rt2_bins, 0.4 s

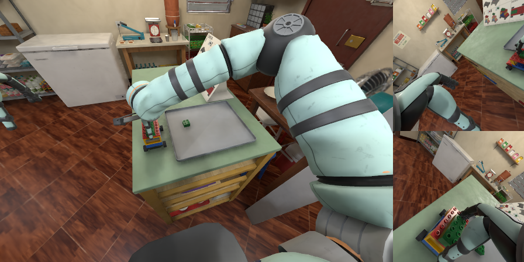R 512 37 115, -4 7 -100, 100 4 -4, 78, tips 13 -5 105, 18 84 105, 4 87 106. L 474 280 277, 0 0 -100, -100 0 0, 81, tips 13 10 103, 18 -89 104, 3 -89 105. Base. Head -17 41. Camera 142 -23 482, 63 -22 -74, -28 -96 4

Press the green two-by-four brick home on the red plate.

0 127 129 146 115 119 127 56 128 136 128 129 121 127 128 122 127 128 128 128 128 128 128 0 128 128 128 128 128 128 128 128 128 128 128 128 128 128
